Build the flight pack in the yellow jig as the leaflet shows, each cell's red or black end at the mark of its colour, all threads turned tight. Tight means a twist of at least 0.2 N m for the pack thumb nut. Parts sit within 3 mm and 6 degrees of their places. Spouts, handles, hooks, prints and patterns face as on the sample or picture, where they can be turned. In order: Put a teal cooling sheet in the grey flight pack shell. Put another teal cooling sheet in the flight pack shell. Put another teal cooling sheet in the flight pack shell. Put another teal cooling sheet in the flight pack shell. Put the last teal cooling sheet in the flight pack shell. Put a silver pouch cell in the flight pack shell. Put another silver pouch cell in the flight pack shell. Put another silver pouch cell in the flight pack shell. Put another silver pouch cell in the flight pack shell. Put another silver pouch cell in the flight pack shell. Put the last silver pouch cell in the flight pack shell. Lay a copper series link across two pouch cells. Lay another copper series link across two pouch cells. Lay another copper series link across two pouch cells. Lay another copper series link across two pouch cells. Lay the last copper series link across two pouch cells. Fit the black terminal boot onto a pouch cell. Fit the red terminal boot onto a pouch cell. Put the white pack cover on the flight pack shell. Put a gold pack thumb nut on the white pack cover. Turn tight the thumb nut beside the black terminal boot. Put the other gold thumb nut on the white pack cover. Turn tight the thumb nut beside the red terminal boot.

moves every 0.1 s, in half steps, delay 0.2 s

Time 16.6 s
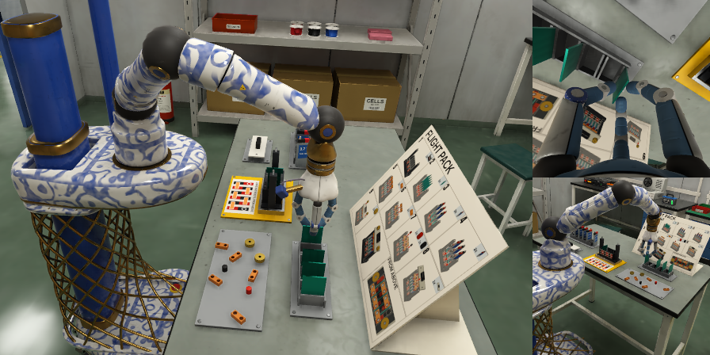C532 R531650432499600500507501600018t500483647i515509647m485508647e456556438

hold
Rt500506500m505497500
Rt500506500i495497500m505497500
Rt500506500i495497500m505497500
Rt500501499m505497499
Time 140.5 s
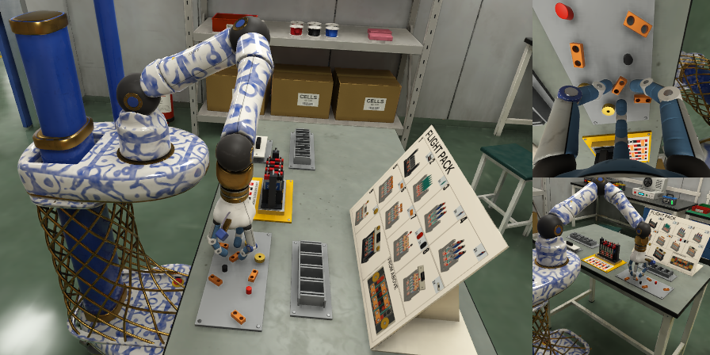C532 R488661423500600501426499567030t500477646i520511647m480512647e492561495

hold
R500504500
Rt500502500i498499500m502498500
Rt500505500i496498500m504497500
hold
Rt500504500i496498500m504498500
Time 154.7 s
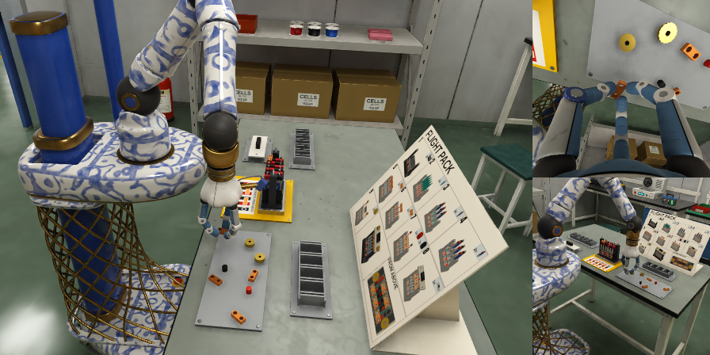C532 R481653433500600500470500405016t500483646i514508646m487508647e468535492

R539450583501562498500e473484585
R540456586501564498500
R542460590503566499500
R543466591503568499500
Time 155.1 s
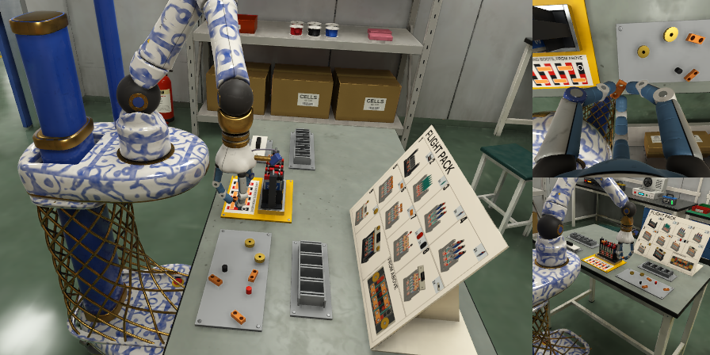C532 R487640449501600501436501423016t500482646i514508646m487508647e463530509

R545472592501570498500
R544478593501570498500
R542488590501564498500
R538498580501558498500
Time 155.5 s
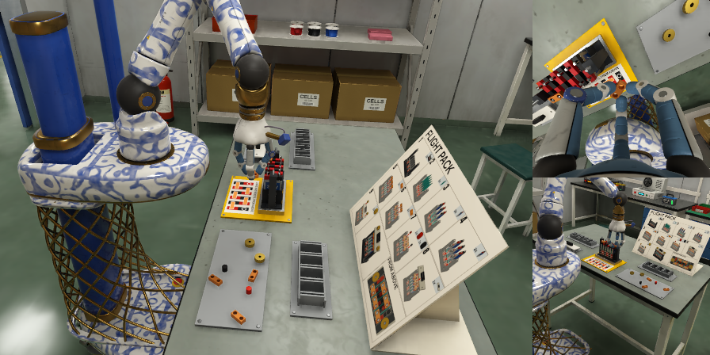C532 R496633467502600501407502462016t500482646i514508646m487508647e457531527

R528510556503542499500
R515516531503524499500e509522530
R507514512501512498500
hold
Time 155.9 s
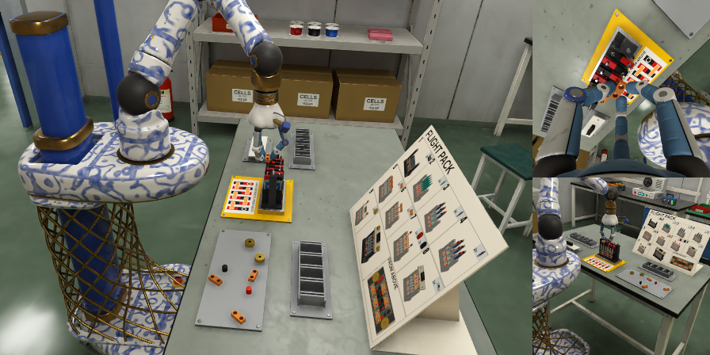C532 R504632484503600500400503502016t500482646i514508646m487508647e456537542

hold
hold
hold
R498502499502498504500
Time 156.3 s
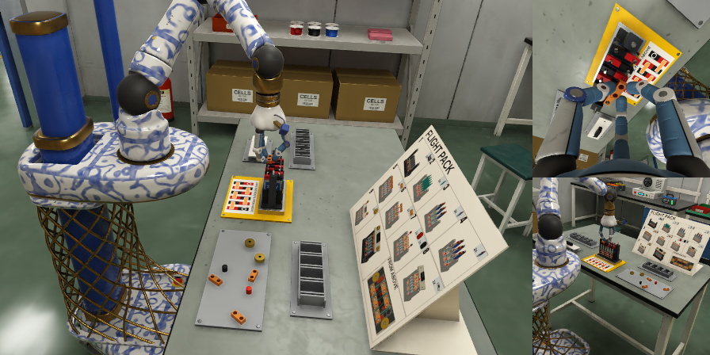C532 R505634486504600500400504508016t500482646i514508646m487508647e457539544

R498504499504496505500
R501510498
R500514500
R498516499
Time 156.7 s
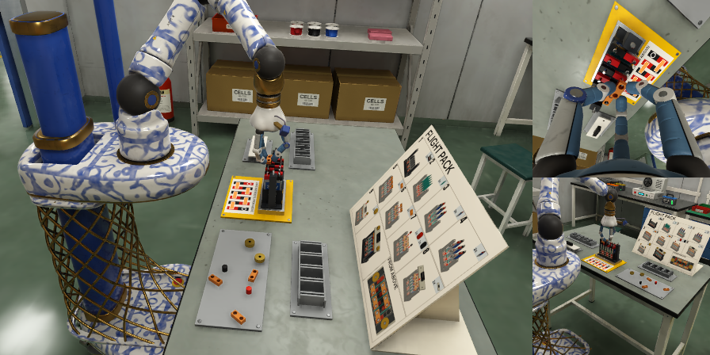C532 R504634485502600501400501506016t500482646i514508646m487508647e458539543

R498514499t500503499i499498499m500498499
R500510500t500501500i500499500m500499500
Rt500499500i501500500m499500500
Rt500498500i502501500m499501500
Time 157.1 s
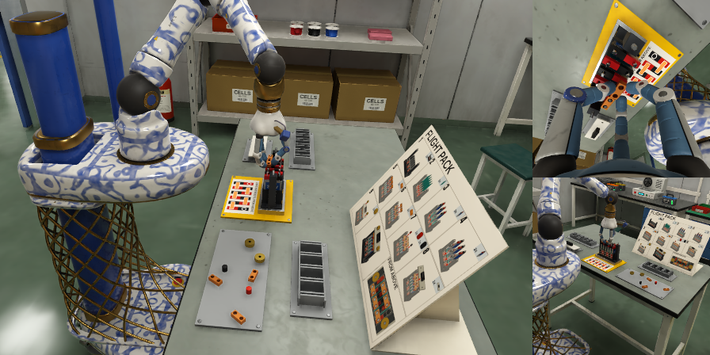C532 R504637485501600502400501506016t500482646i514508646m487508647e460540543

R500500500t500498500i503501500m498501500
Rm498501500
Rt500499500
Rt500501500i501501500m497502500
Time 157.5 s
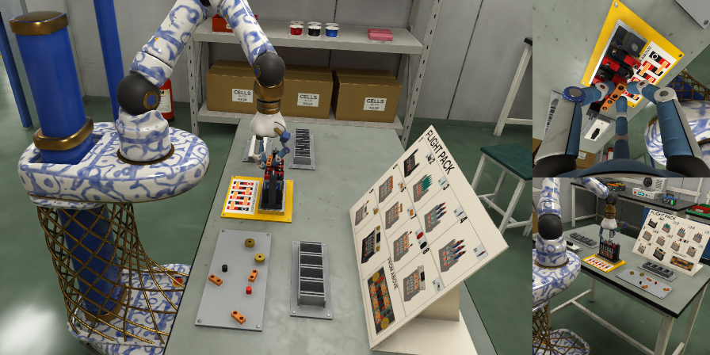C532 R504638485501600502400501506019t500480647i515509646m487509646e460540543

Rt500501500m497501500
Rt500501500
Rt500499500
hold
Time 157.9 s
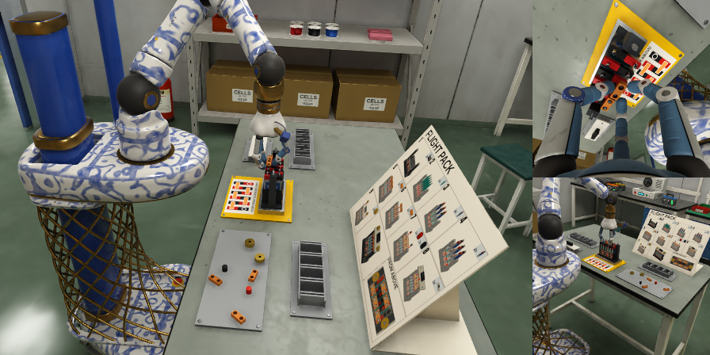C532 R504638485501600502400501506023t500481647i517510646m483510647e460540543

R500496500
R504484501499502502500
R510470499498502503500t500503500i499499501m502499500
R507476500t500505500i497498501m504498500
R503490499t500505500i496498500
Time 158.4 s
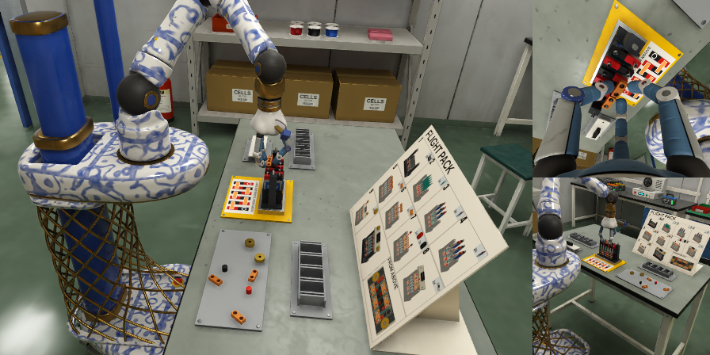C532 R505636485501600501400501507024t500480647i517510646m483510647e460540543

Rt500505500i495497500m504497500
Rt500505500i495497500m504497500
R500502500t500505500i495497500m504497500
R500504500t500505500i495497500m505498500
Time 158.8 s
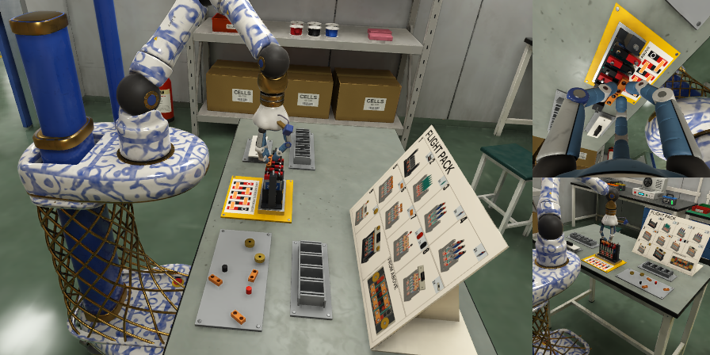C532 R506633485500600501400500507014t500486647i513508647m487508647e459540544

R500508500t500505500i495497500m505498500
R500510500t500505500i495497500m505498500
R500514500t500505500i495497500m505497500
R499516502t500503498i495497497m504497497
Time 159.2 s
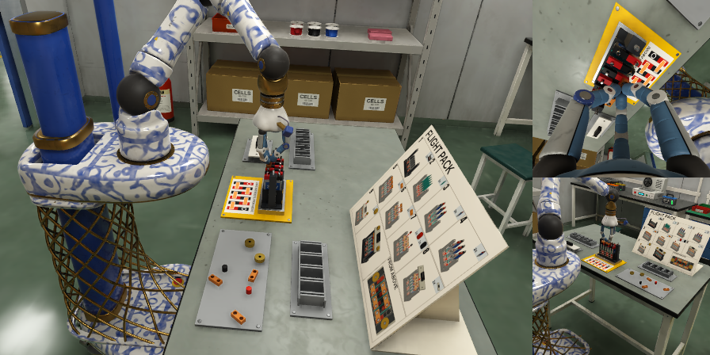C532 R506635485500600501400500507002t500492647i508505647m492505647e460540544

R499516502t500505498i494496497m506496497
R502518501t500516491i482490487m518490487
Rt500525484i470483476m529484476
R502516501t500530479i465480468m534481468
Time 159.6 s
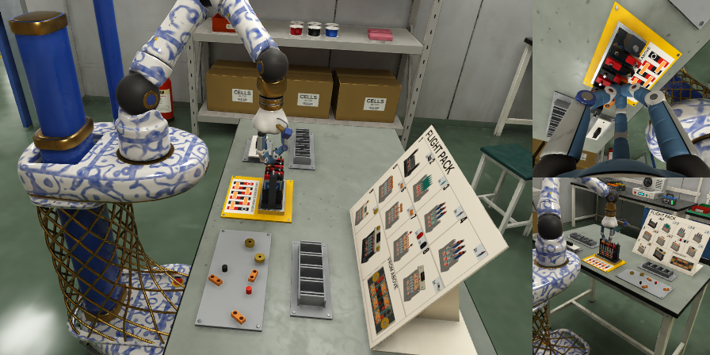C532 R505636485500600501400500507000t500492647i506503646m493503646e461540543

Rt500529479
R500510500i467481469
R500500500
R499490502m533482469
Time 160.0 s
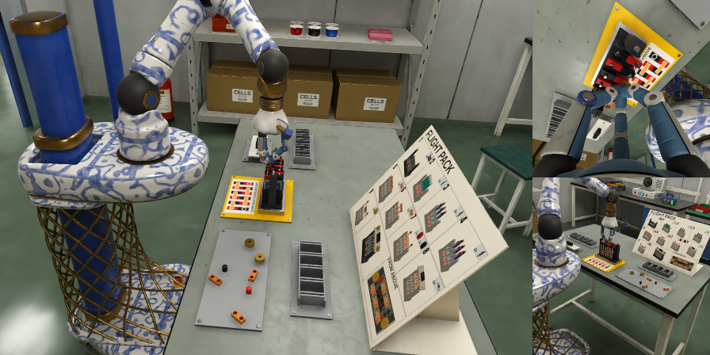C532 R506636485500600501400500507000t500494647i504502645m495503645e461541543

R500484500t500520486i476486480m524486480
R500482500t500503495i494497494m506497494
R500486500t500490499i509505500m492505500
R500488500t500489500i510506501m491506501
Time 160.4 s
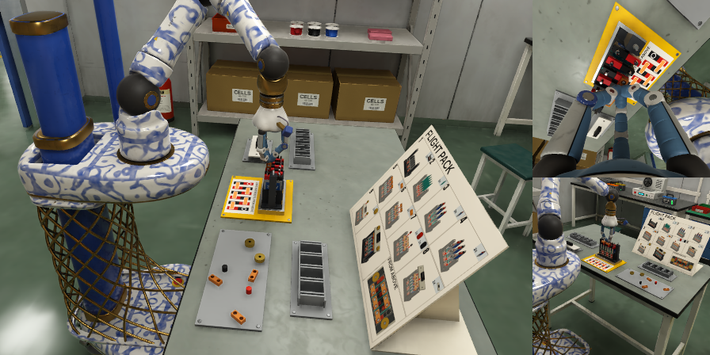C532 R506634485500600501400500507000t500494646i505503646m495503646e460540544

hold
hold
hold
hold
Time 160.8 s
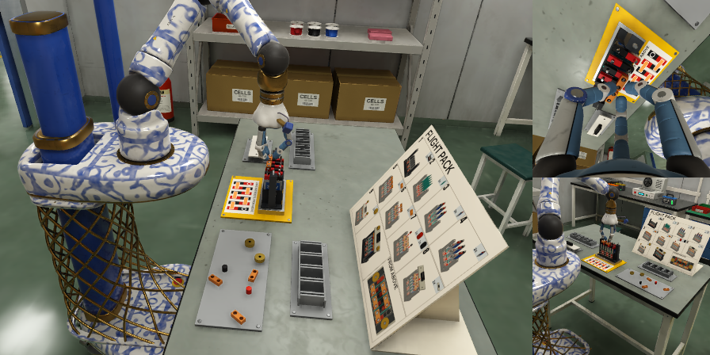C532 R506632485500600501400500507016t500483646i514508646m487508646e459539544

R499484490t500497500i503502500m497502500
R498468475500502500500t500494500i505503500m494503500
R494470443500506500500i505503500
R492482414500508500500
R490498395500510500500
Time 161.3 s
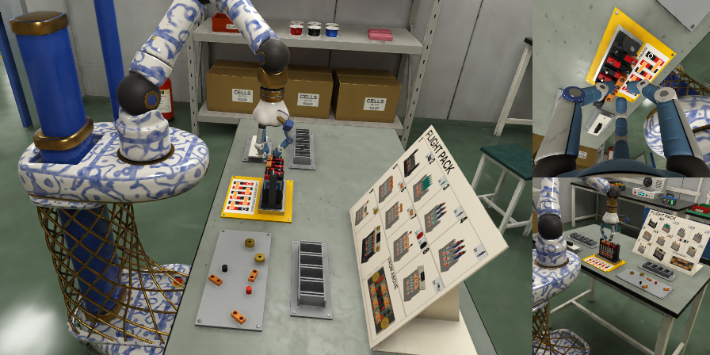C532 R505629483500600501400500507023t500480646i517509647m484510646e458538542

R489510390499510502500
R489522390499510502500
R489528390500512500500
R486534393498512499500e556530422
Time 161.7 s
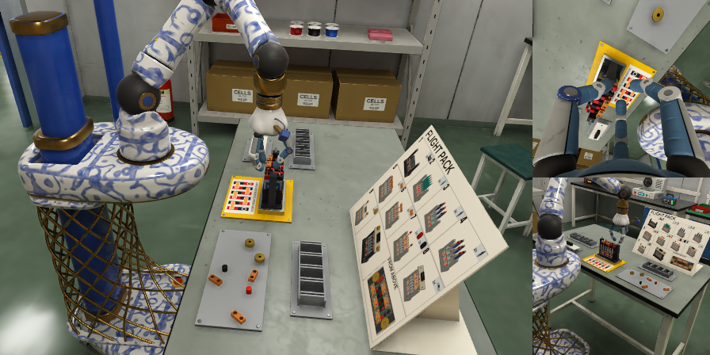C532 R503628463500600501401499514030t500476646i520511647m480511646e467538530

R488538394498510499500e553536422
R489544397498510499500
R489548397498510499500
R488552401498510499500
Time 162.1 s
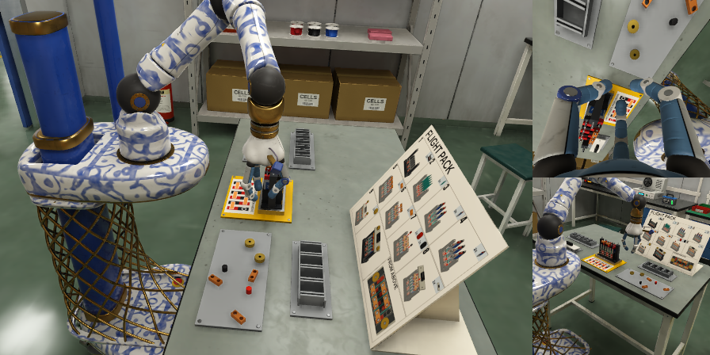C532 R501633443499600501402499521030t500476646i520511647m480511646e480544512

R490558405498508499500
R493564416498508499500
R493566431497508498500
R495556456
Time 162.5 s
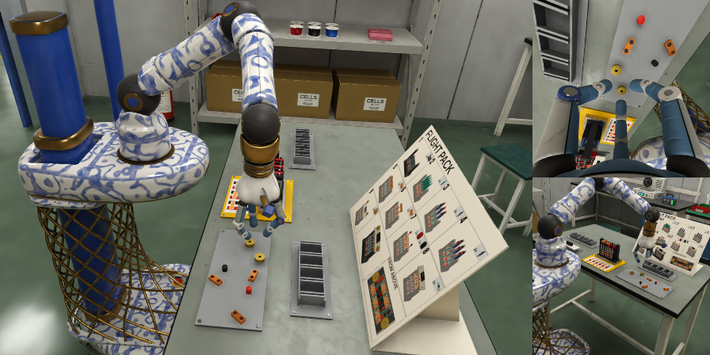C532 R499645419499600502404499528031t500476646i520511647m480511646e487554493

R498542477
R502522494
R501508498
R501500503500500500500
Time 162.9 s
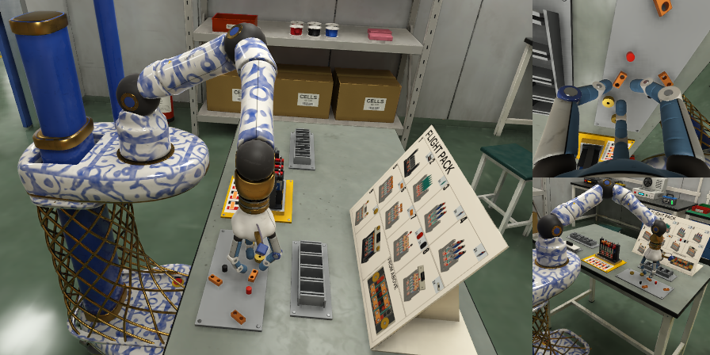C532 R498657409500600501405499531031t500476646i520512647m480511646e490562482

hold
R500500500
hold
R500506500500502500500
R499512502
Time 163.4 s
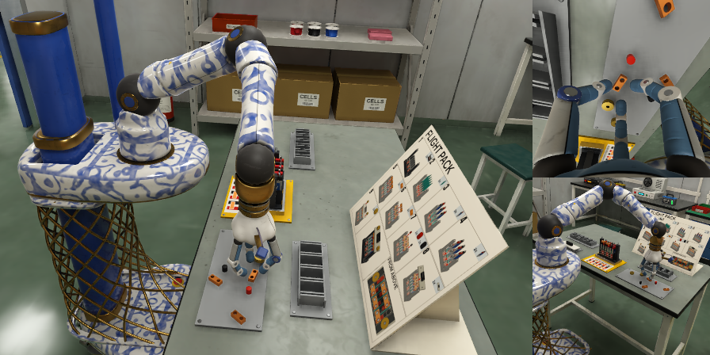C532 R498658409500600500405499531031t500476646i520512647m480511646e490563482

R499520502e509516501
R498526499
R498522499
R500514500
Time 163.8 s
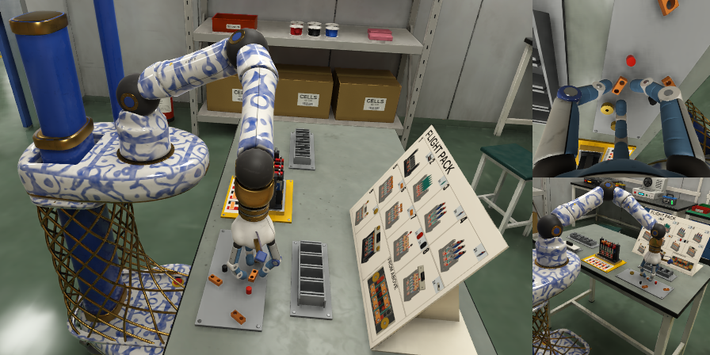C532 R498661409500600500405499532031t500476646i520512647m480511646e491565482

hold
hold
Rt500502500i498499500m502499500
Rt500504500i496498500m504498500
R500506500500500500500
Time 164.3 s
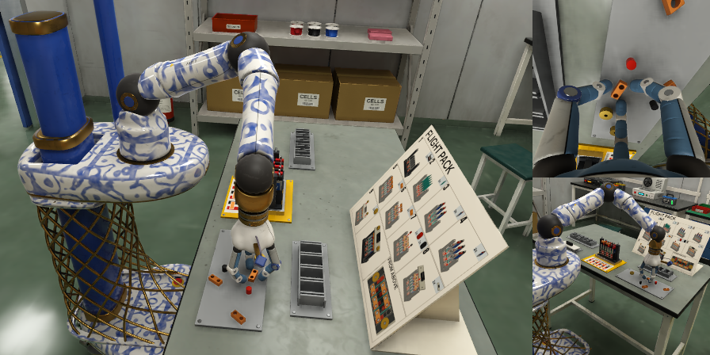C532 R498663409500600500405500532030t500477646i520511646m480511646e492566481

Rt500504500m504498500
Rt500504501i497498501m503498501
Ri497498501m503498501
Rt500504500i497498500m504498500
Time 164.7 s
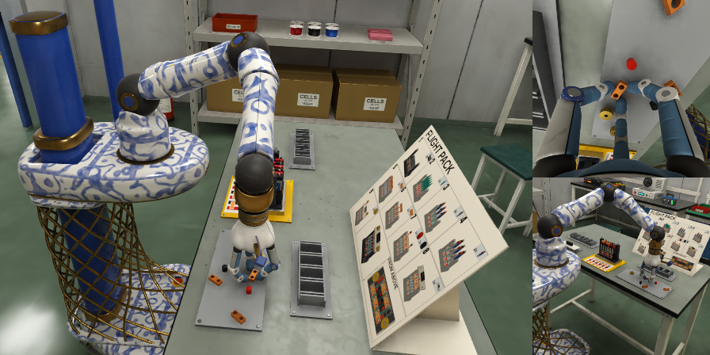C532 R498663409500600500405500532023t500480646i517510646m483510646e492566481

R499506502t500500499i495497500m505497500
Rt500503498i497498498m503498498
Rt500504498i496497498m503498498
Rt500506498i498498498
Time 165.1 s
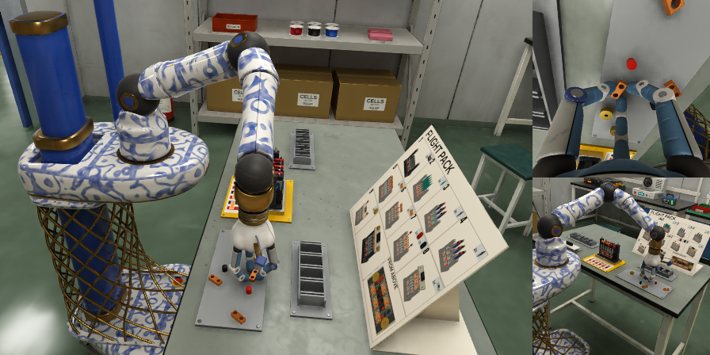C532 R498663409500600500405500532017t500482647i514508647m487508647e492566481

R500500500t500505499i499498499m501498499
R499494502m501497499
R499480502
R500470500
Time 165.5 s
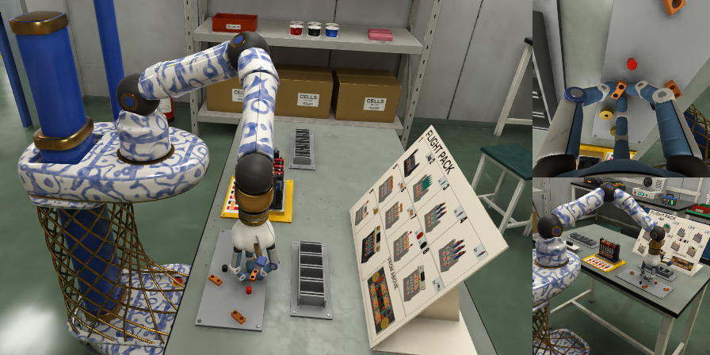C532 R498663409500600500405500532015t500483646i513508646m488508646e492566481

R500478500i498498499m502498499
hold
hold
hold
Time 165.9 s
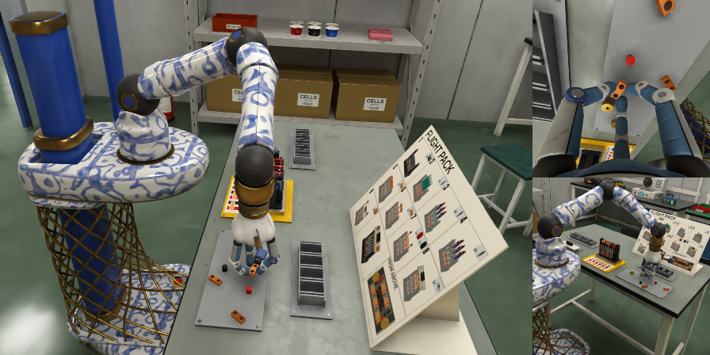C532 R498659409500600500405500532015t500483647i512508646m488508646e491564482

R501486510
R501470524500498500500
R504454545498494499500
R506448564498492499500
R509442578500492500500
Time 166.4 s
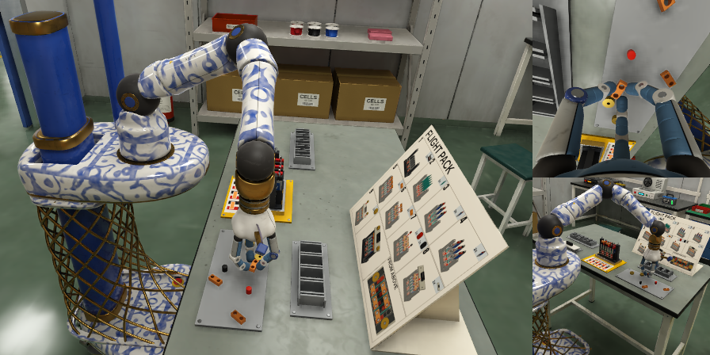C532 R498656411500600500405500532015t500483647i512508646m488508646e490562485

R509442585501490498500
R510442588501490498500e468454582
R509446589500490500500
R509448592500490500500
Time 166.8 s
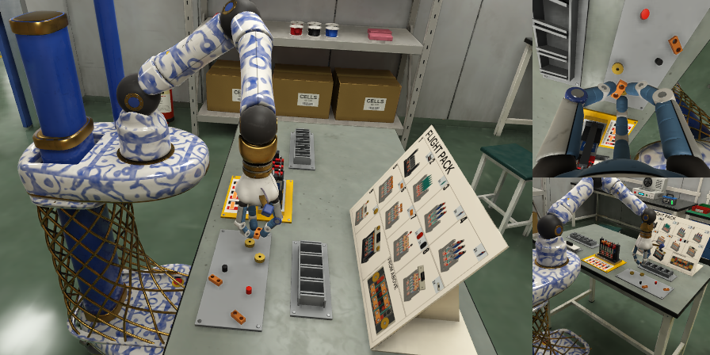C532 R500645426501600499403502526015t500483647i512508646m488508646e485550500

R509450592502490501500
R509454592503490499500
R511460596501490498500
R509468599501488498500
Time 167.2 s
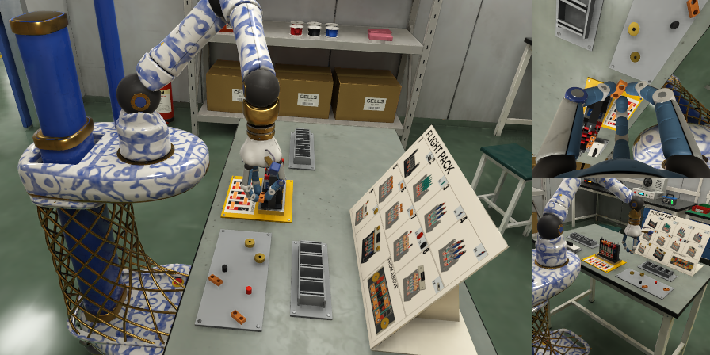C532 R501635443502600499402503520015t500483647i512508646m488508646e475541517

R508478601501488498500e447488570
R509500589501490498500e462498559
R508524575502492501500e476504544
R504534545
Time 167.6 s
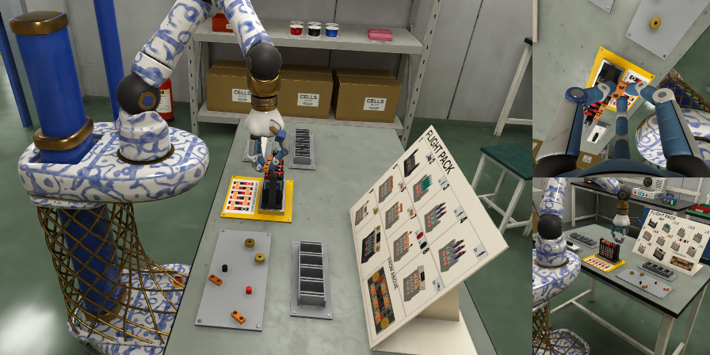C532 R503627466504600500401504511015t500483647i512508646m488508646e463536532

R501534520
R502520504
hold
R498500499
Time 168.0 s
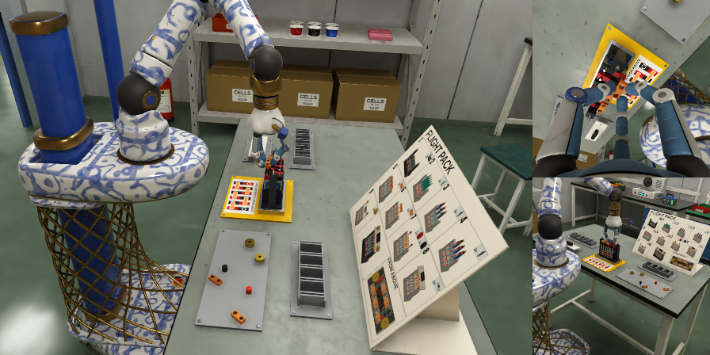C532 R504633477504600500400504507015t500483647i512508646m488508646e460537538

hold
hold
R500502500
R501506498501498498500
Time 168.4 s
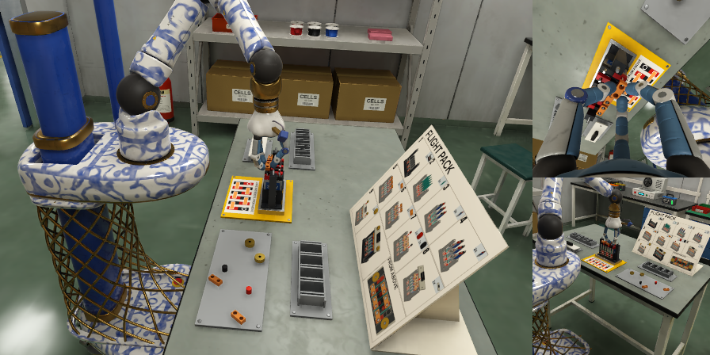C532 R504634477504600500400504507015t500483647i512508646m488508646e461537538

R501510498
R500514500
R500516500
R500514500
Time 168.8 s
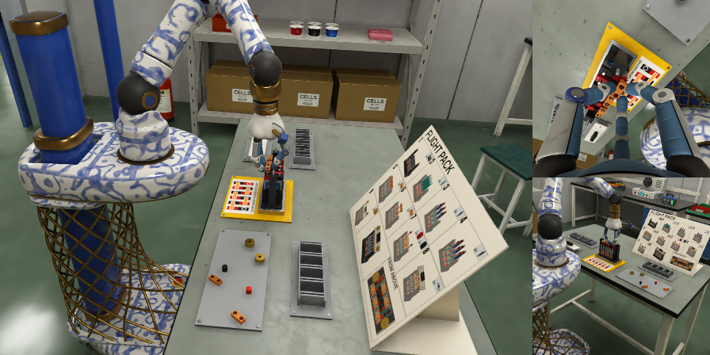C532 R504636476504600501400504506015t500483647i512508646m488508646e461537537

R500510500t500502499i500498500m500498500
Rt500499499i503500500m497500500
Rt500497500i506502501m494502501
Rt500497500i506502501m494502501
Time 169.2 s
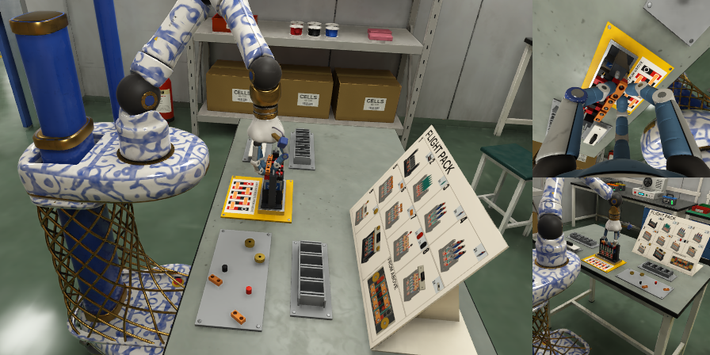C532 R504638477505600501400504506014t500483647i512508646m489508646e463538537

Ri506502501m494502501
Ri502501500m498501500
hold
hold
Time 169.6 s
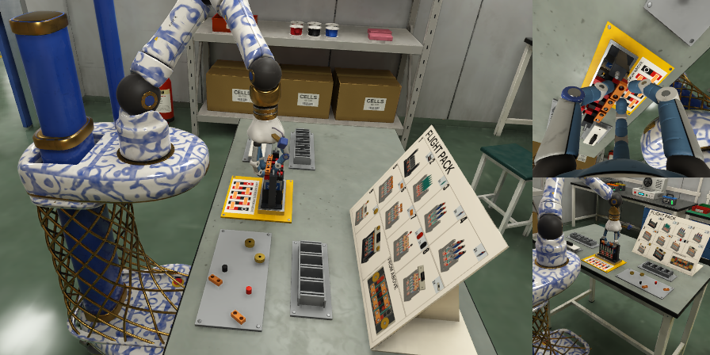C532 R504638477505600501400504506025t500480647i518510647m482510647e463538537

R506482499499500504500
R508468498499500509500t500503500i498499500m502499500
R507474500499500509500t500505500i496498500m504498500
Rt500505500
Rt500505500i496498500m504498500
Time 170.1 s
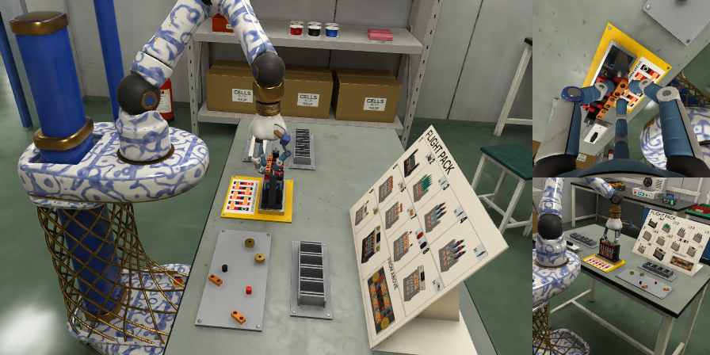C532 R505635476502600500400502506025t500480647i518510646m482510646e463539537

Rt500505500i496497500m504497500
Rt500505500m504497500
Rt500505500i496497500m504497500
Rt500505500i496498500m504497500
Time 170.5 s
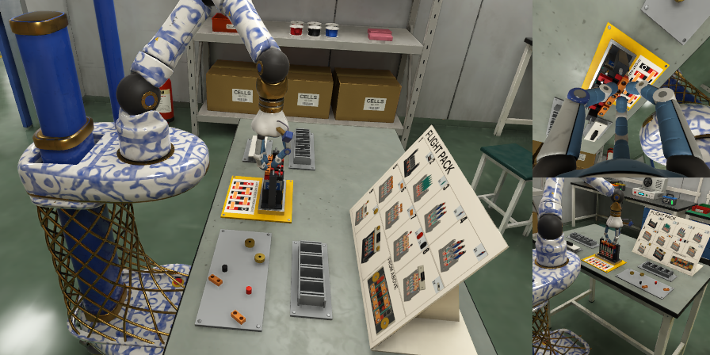C532 R505634476500600500400500506014t500486647i513508646m487508646e463539538

Rt500505500i496498500m504498500
Rt500505500i496498500m504498500
Ri496497500m505498500
Ri495497500m505497500
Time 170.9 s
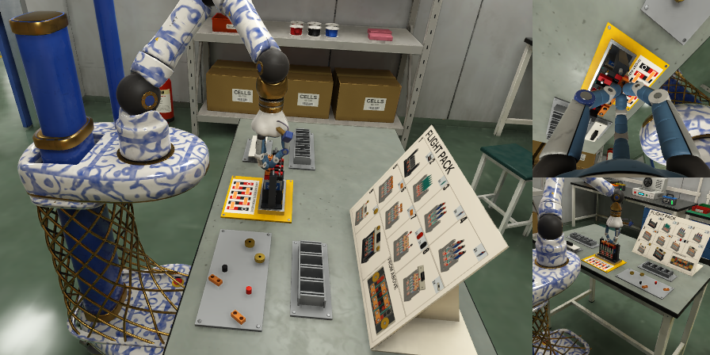C532 R505634476500600500400500506003t500492647i509505647m491505647e463539538

Rt500504498i496497498m504497498
R500502500t500506497i494496496m506496496
R500504500i495497496
R500506500i494496496
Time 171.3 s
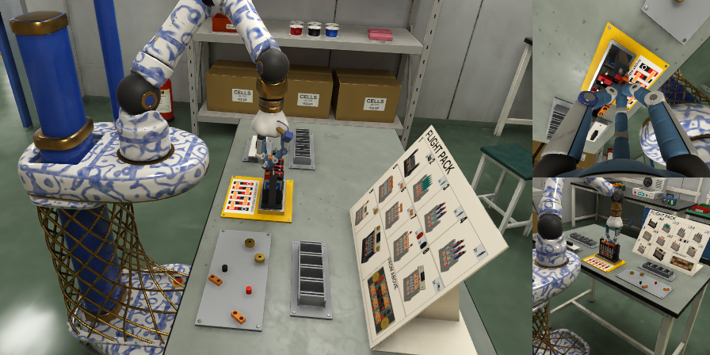C532 R505634476500600500400500506000t500493648i507504648m493504648e463539538

R500510500i494496497m506496497
R500514500
R500518500
R500516500t500510495i489493493m511493493
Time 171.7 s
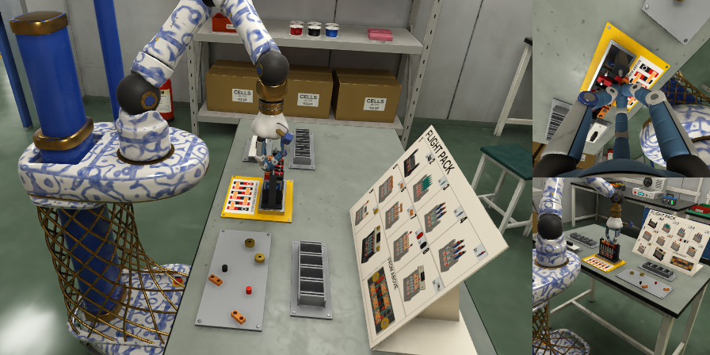C532 R505635476500600500400500506000t500494647i507504647m494504647e464539538

R500518500t500521487i476486482m523486482
Rt500531478i467481468m533480468
Rt500531478i466480468m534480468
hold
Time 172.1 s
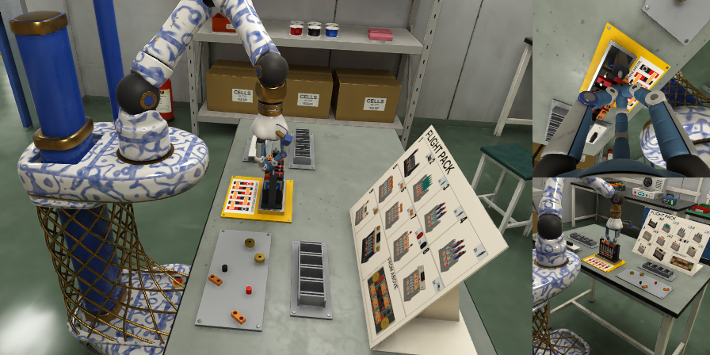C532 R505636476500600500400500506000t500494647i506503646m495504646e464540537

R499512502i467481469m533480469
R499502502
R499492502t500530478m532480469
R498486499t500521485i476486479m524485479
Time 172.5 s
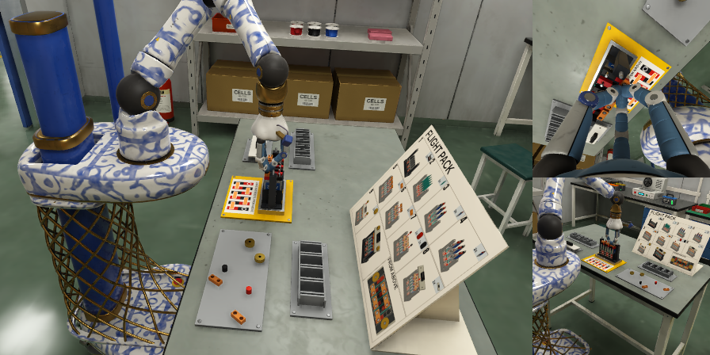C532 R505636476500600500400500506000t500495647i505503646m495504646e465540537

R498482499t500502495i494496494m506496494
R500484500t500489499i508504500m491504500
R502488501t500488500i509505501m490505501
hold
